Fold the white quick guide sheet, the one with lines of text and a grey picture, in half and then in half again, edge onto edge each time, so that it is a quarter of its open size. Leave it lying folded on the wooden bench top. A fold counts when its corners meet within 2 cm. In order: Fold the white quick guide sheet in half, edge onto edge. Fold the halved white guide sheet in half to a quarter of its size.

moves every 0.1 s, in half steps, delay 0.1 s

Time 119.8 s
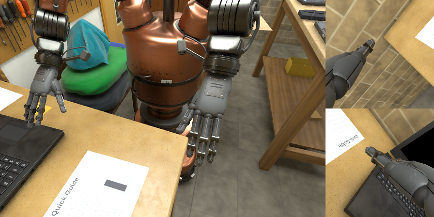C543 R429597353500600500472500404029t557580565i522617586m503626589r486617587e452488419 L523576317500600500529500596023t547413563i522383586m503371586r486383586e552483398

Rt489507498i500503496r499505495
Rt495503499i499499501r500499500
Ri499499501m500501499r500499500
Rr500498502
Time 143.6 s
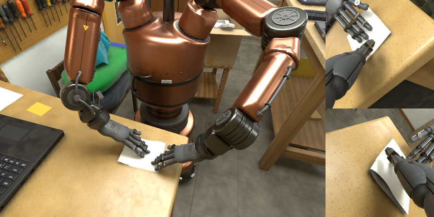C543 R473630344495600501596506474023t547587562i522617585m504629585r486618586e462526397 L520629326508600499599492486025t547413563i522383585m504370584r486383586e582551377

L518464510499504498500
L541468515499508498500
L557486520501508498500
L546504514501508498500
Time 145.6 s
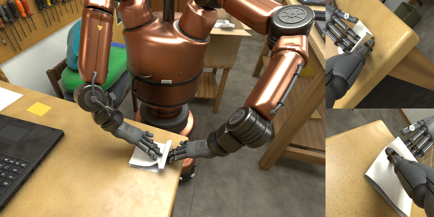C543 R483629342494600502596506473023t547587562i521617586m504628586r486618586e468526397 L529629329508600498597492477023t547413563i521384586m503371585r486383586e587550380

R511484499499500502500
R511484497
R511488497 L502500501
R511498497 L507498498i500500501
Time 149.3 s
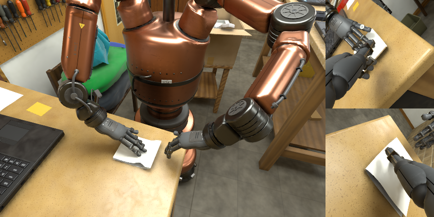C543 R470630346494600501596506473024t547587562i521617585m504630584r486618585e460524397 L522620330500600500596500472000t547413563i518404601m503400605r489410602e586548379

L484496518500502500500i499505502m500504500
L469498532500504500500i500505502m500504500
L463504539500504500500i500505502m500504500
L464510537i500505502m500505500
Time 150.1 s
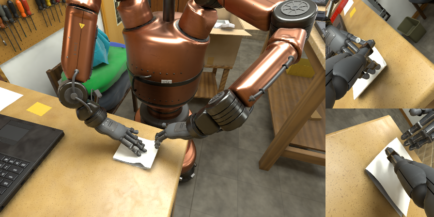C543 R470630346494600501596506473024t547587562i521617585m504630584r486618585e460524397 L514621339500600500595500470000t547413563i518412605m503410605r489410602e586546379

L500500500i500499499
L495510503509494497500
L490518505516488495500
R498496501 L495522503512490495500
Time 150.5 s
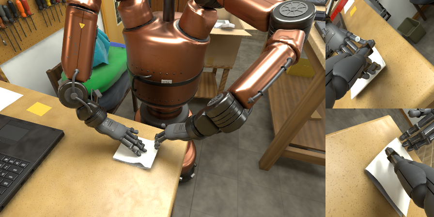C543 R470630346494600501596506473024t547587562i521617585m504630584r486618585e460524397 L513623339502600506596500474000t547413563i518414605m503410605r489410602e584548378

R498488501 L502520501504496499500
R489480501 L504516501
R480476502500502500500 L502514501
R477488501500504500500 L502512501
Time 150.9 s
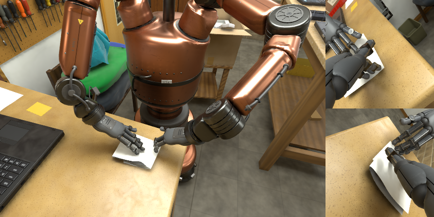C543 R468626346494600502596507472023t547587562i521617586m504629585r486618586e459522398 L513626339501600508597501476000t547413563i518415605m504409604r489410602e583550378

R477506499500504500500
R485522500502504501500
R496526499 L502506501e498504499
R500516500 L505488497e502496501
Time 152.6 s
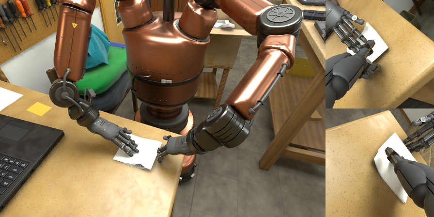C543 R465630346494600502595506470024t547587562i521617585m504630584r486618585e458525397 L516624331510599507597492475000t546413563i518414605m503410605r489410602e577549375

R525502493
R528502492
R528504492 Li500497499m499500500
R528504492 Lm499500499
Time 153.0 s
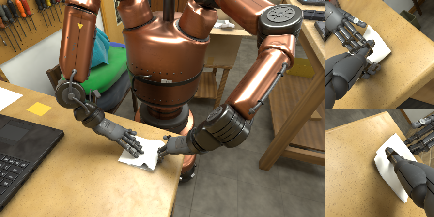C543 R470629344494600502595506470023t547587562i521617586m504629585r486618586e461525397 L516624331510599506597492475000t546413563i518414605m503411606r489410602e577549375

R528502492
R525502493 Lm499499499
R516504496 Lm500498499
Lm501495499
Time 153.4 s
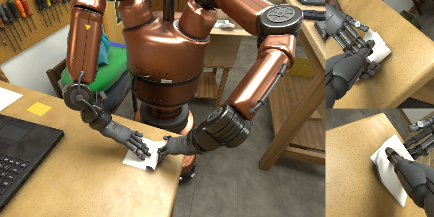C543 R475629343494600502595506469023t547587562i521617586m504629585r486618586e463526397 L516624331510599506597492475000t546413563i518412605m503413605r489410602e577549375

R506504500 Lm502493499
hold
L498504501499502502500m502493499
R510504501501502502500 L499508502503500511500m502493499
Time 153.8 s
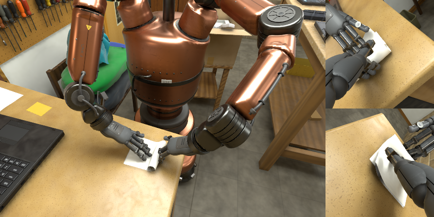C543 R475629343495600502595505469023t547587562i521617586m504629585r486618586e463526397 L516625330510599506597492475000t546413563i518412605m504412605r489410602e578549375

R515504500501504502500 L501512502506498521500m501493499
R518502501501506504500 L501514502508498523500m500492499
R518502501501506504500 L501514502506500521500m498492499
R514504502 L499510504503500511500m497492498
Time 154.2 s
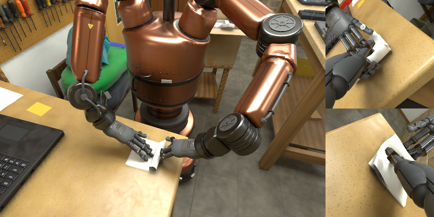C543 R477629343495600501594505465022t547587562i521617586m505628586r486618586e464524397 L517627330494599511597509477000t546413563i518412605m504410606r489410602e581557377

L497506503m496493498
L504496499500502500500
L514484496m498494498
L514466496m501498499
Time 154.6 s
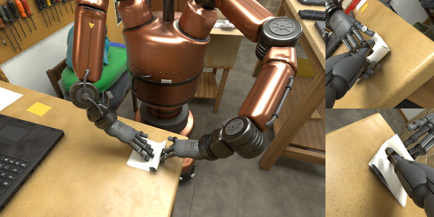C543 R478630343495600501593505465023t547587562i521617586m503629584r486618586e465524397 L519626330492599511597511477000t546413563i518412605m501407605r489410602e582557378

L509454499m502502500
L504468501m502504501
hold
hold
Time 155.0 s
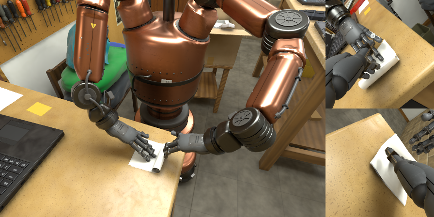C543 R479630343494600502593506465024t547587562i521617585m503630584r485618586e465524397 L520619330492599511597510477000t546413563i518412605m503410605r489410602e583552378

hold
L491502501
L482504505
R500502500 L486508504
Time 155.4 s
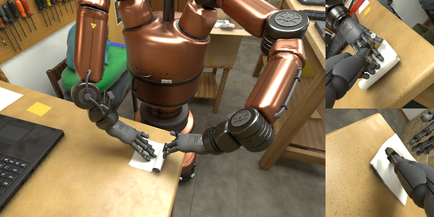C543 R479630343494600502593506465024t547587562i521617585m504630584r486618586e465524397 L518620330492599511597510477000t546413563i518412605m503410605r489410602e583553378

R502502501 L498512501
R506502500 L507514498
R508502500 L511514497
R508504500 L516516496
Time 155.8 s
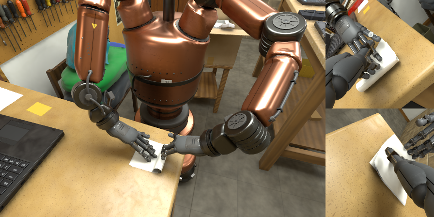C543 R479630342494600502594506465024t547587562i521617586m504630584r486618586e466524397 L518623330492599511597511477000t546413563i518412605m503410605r489410602e582554378

R509504499 L515520498
L511528497
L509534499
L504532501
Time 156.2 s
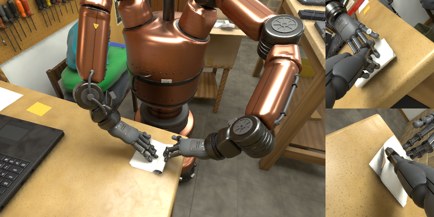C543 R480630342494600502594506465023t547587562i522617585m504629585r486618586e466525397 L521625329489599510596513477000t546413563i518411604m503406603r490409601e582557378

hold
L496510501
R499502502
hold
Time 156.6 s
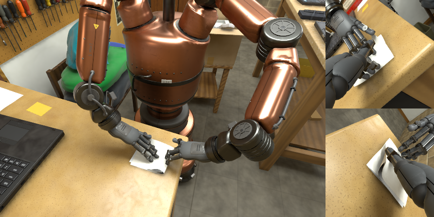C543 R481630342494600502594506465023t547587562i522617585m504629584r486618585e466525397 L521627329490599511597512477000t546413563i518412604m503410604r489410602e582558378

hold
R498494499
R496482501 L499508502
R487474502
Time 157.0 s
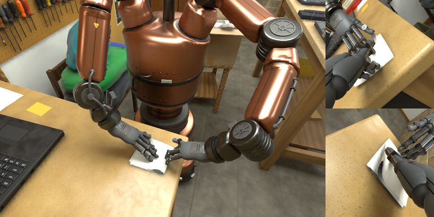C543 R480628342494600502593506465023t547587562i521617586m504629585r486618586e467523397 L521627329490599511597512477000t546413563i518412604m503409604r489410602e582558378

R478474504
R474490504
R477508506
R484522504
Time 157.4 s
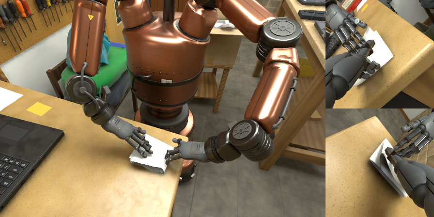C543 R475626343493600502594507465023t547587562i521617586m504629585r486618586e464521398 L521627329490599511597512477000t546413563i518412604m503408604r489410602e582558378

R494528500
R498522499
hold
hold
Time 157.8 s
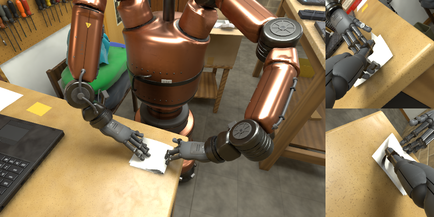C543 R474629343494600502594506465023t547587562i522617585m504629585r486618586e463524397 L521627329490599511597512477000t546413563i518412604m503408604r489410602e582558378

L499494502e504498501
L501482504
L502478515
L504480526
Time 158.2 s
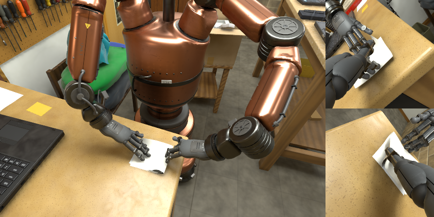C543 R474630343494600502594506465024t547587562i522617585m504629585r486618586e463524397 L521624331492599511597511477000t546413563i518412604m503410605r489410602e584556379

L508494530
L507510525
L505522516
L502526507
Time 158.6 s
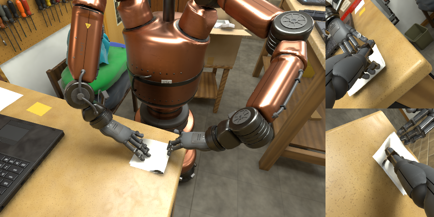C543 R474630343494600502594506465024t547587562i522617585m504629584r486618586e463524397 L523626336492599511597510477000t546413563i518412604m503410605r489410602e589555381

L501520502
L500508500
L499494498
L494480492
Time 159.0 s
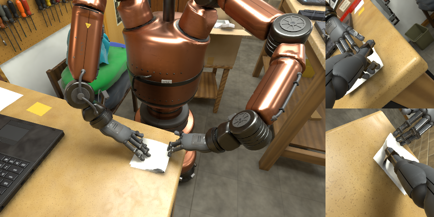C543 R474630343494600502594506465024t547587562i522617585m504629584r485618586e463524397 L523626336491599511597511477000t546413563i518412604m503409605r489410602e589556381

L487474475
L480474456
L479490445
L483508447
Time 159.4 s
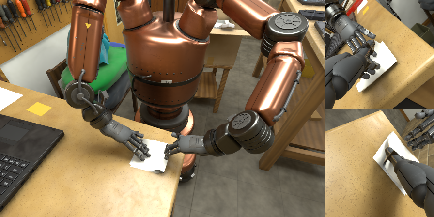C543 R474630343494600502594506465024t547587562i522617585m504629584r485618586e463524397 L519622328492599511597511477000t546413563i518412604m503410605r489410602e580555377

L492524466
L500532485
L502524494
L501510498
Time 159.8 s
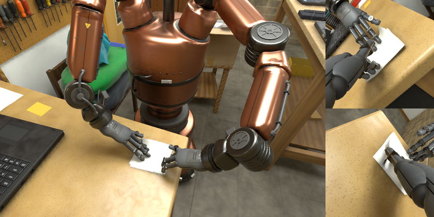C543 R474630343494600502593506465024t547587562i521617585m504629585r485618586e463524397 L518627323491599511597511476000t546413563i518412604m504409605r489410602e572560375

L502492501
L507476504
L519472512
L530478520
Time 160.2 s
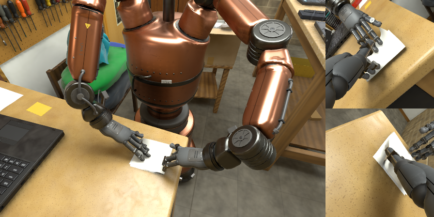C543 R474630343494600502594506465024t547587562i522618585m504629584r486618586e463524397 L520623324492599511597510477000t546413563i518412604m503410605r489410602e576556376

L528498523e540498514
L519516520
L504522514
L495518509
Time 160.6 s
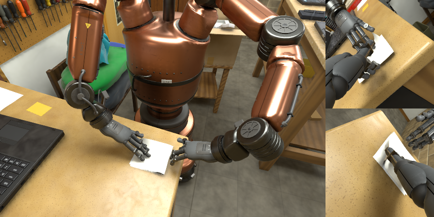C543 R474630343494600502594506465024t547587562i521617585m504629584r486618586e463524397 L524625328492599511597510477000t546413563i518412604m503410605r489410602e582557378

L493510504
L495504503
hold
L498500499
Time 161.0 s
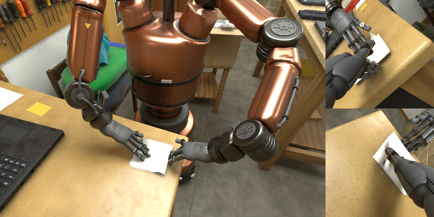C543 R474630343494600502594506465024t547587562i521617585m504629584r486618586e463524397 L523627329492599511597510477000t546413563i518412604m503410605r489410602e582558378

hold
hold
R506502500
R513502498
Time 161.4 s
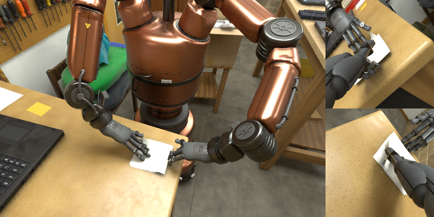C543 R475630343494600502594506465024t547587562i521617585m504629584r486618586e463524397 L523627329492599511597510477000t546413563i518412604m503410605r489410602e582558378

R520502496
R523502494
R525502495
R525502495
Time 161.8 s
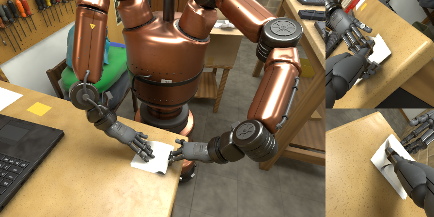C543 R479629342494600502593506465023t547587562i521617586m504629585r485618586e466525397 L523627328492599511597510477000t546413563i518413605m503411605r489410602e582558378

R516502496
hold
hold
R499494502
R493482504
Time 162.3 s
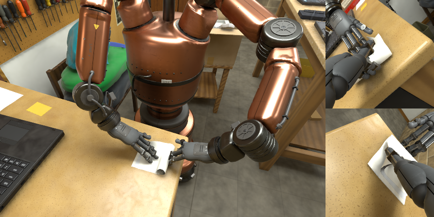C543 R480629342494600502594506465023t547587562i521616586m504629585r485618586e466525397 L523627328492599511597510477000t546413563i517413605m503412605r489410602e582558378

R485466508
R479456513
R480450517
R484450518e484452518
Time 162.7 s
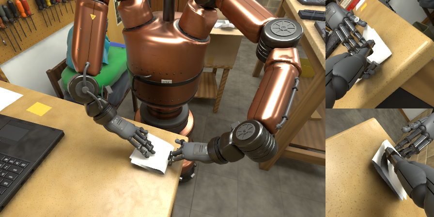C543 R477622343493600502594507465023t547587562i521616586m504629585r485618586e465516399 L523627328492599511597511477000t546413563i518412605m503410605r489410602e582558378

R492466512e490470512
hold
hold
R500500500
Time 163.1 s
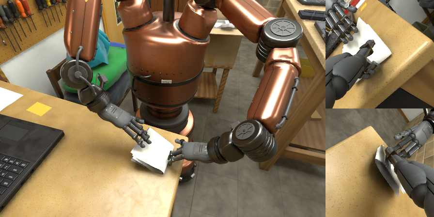C543 R475616345493600502594507465023t547587562i521616586m504629585r485618586e464512401 L523627329492599511597510477000t546413563i518412605m503410605r489410602e582558378

hold
hold
hold
hold
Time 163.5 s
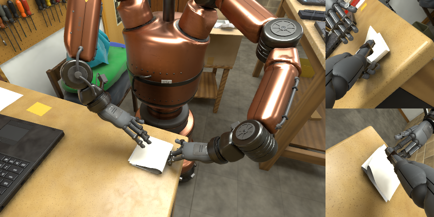C543 R475616345493600502594507465023t547587562i521616586m504629585r485618586e464512401 L523627328492599511597510477000t546413563i518412605m503410605r489410602e582558378

hold
hold
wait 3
R508500502 L504484501
R515502505498500501500 L508472502
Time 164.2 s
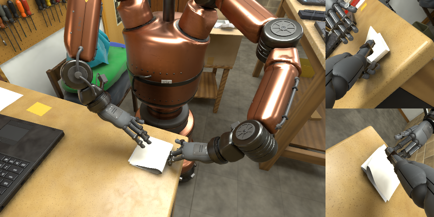C543 R476616345493600502594507465023t547587562i521616586m504629585r485618586e465512401 L523626328492599511597510477000t546413563i518412605m503410605r489410602e583557378

R524506505496500501500 L501470511
R527512506496500501500 L492476520
R527518506495500503500 L489490522
R527518502495500503500 L490506518
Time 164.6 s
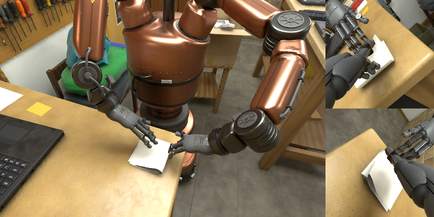C543 R481619347492600499593507465023t547587562i521616586m504629585r485618586e467512401 L522621332492599511597510477000t546413563i518412605m503410605r489410602e586553380

R521522500 L497518510
R515526500 L506524502
R508528500 L509526499
R502530499 L509526499
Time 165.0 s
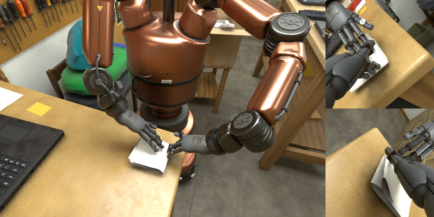C543 R485624347491600498593507465023t547587562i521616586m504629585r485618586e468516400 L523626333492599511597511477000t546413563i518412605m503410605r489410602e586556380

R500530500 L504516499
R498524501 L502508501
R486514504
R472506510
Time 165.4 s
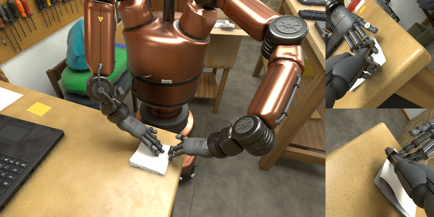C543 R484629347492600498593507465024t547587562i521618585m504630584r485618586e466520398 L523627332491599511597512477000t546413563i518412605m504408604r489410602e586557380

R462502515
R457502516
R458502514
R462500514
